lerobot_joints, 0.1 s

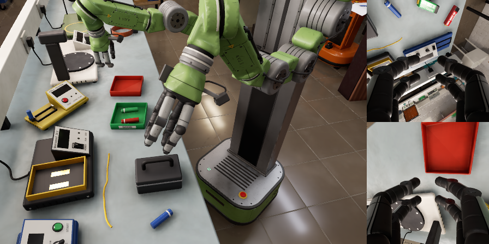R joints 19 23 82 5 85 163 35, 509 -431 131, -26 -25 -93, 67 65 -36, 24, tips 18 -20 146, 18 20 147, -18 20 147, -18 -20 147. L joints -1 44 46 51 133 123 4, 755 195 300, 65 5 -76, 50 72 47, 28, tips 18 23 147, 18 -21 146, -18 -21 146, -18 22 147. Torso joints 666. Camera 972 482 664, -52 -53 -67, -72 70 1
{"right_j1.pos": 19.2, "right_j2.pos": 23.1, "right_j3.pos": 82.3, "right_j4.pos": 4.6, "right_j5.pos": 85.2, "right_j6.pos": 163.4, "right_j7.pos": 34.7, "right_grip.pos": 19, "right_thumb_x.pos": 18.4, "right_thumb_y.pos": -19.9, "right_thumb_z.pos": 146.3, "right_index_x.pos": 18.4, "right_index_y.pos": 20.0, "right_index_z.pos": 147.0, "right_middle_x.pos": -18.4, "right_middle_y.pos": 20.2, "right_middle_z.pos": 146.6, "right_ring_x.pos": -18.4, "right_ring_y.pos": -20.0, "right_ring_z.pos": 146.6, "left_j1.pos": -1.5, "left_j2.pos": 43.5, "left_j3.pos": 45.7, "left_j4.pos": 50.5, "left_j5.pos": 133.4, "left_j6.pos": 123.4, "left_j7.pos": 4.0, "left_grip.pos": 23, "left_thumb_x.pos": 18.4, "left_thumb_y.pos": 23.0, "left_thumb_z.pos": 146.5, "left_index_x.pos": 18.4, "left_index_y.pos": -21.5, "left_index_z.pos": 146.5, "left_middle_x.pos": -18.4, "left_middle_y.pos": -21.4, "left_middle_z.pos": 146.5, "left_ring_x.pos": -18.4, "left_ring_y.pos": 22.2, "left_ring_z.pos": 146.5, "t1.pos": 666.4}

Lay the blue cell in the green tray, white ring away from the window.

{"right_j1.pos": 19.2, "right_j2.pos": 23.2, "right_j3.pos": 82.4, "right_j4.pos": 4.5, "right_j5.pos": 85.2, "right_j6.pos": 163.4, "right_j7.pos": 34.6, "right_grip.pos": 19, "right_thumb_x.pos": 18.4, "right_thumb_y.pos": -19.1, "right_thumb_z.pos": 146.6, "right_index_x.pos": 18.4, "right_index_y.pos": 20.0, "right_index_z.pos": 147.1, "right_middle_x.pos": -18.4, "right_middle_y.pos": 20.4, "right_middle_z.pos": 146.8, "right_ring_x.pos": -18.4, "right_ring_y.pos": -20.2, "right_ring_z.pos": 146.8, "left_j1.pos": -1.2, "left_j2.pos": 45.5, "left_j3.pos": 38.0, "left_j4.pos": 49.7, "left_j5.pos": 137.8, "left_j6.pos": 117.7, "left_j7.pos": 16.1, "left_grip.pos": 25, "left_thumb_x.pos": 18.4, "left_thumb_y.pos": 23.7, "left_thumb_z.pos": 146.8, "left_index_x.pos": 18.4, "left_index_y.pos": -23.7, "left_index_z.pos": 146.9, "left_middle_x.pos": -18.4, "left_middle_y.pos": -23.7, "left_middle_z.pos": 146.9, "left_ring_x.pos": -18.4, "left_ring_y.pos": 24.4, "left_ring_z.pos": 146.9, "t1.pos": 666.4}
